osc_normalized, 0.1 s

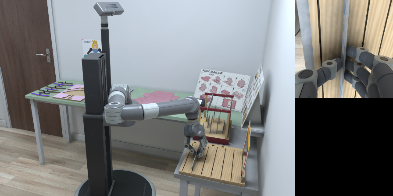R 538 -291 49, 17 -4 -98, 96 -23 18, 0, tips 0 -14 176, 30 10 178, 0 9 179, -30 10 179. Base. Camera 389 -1636 858, -9 93 -35, 100 10 0

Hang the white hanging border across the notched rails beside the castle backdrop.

[0.000, 0.000, 0.004, 0.000, 0.000, 0.000, 1.00, 0.000, 0.035, -0.011, 0.000, 0.000, -0.006, 0.000, -0.016, -0.004, 0.000, -0.019, -0.004, 0.000, 0.000, 0.000]
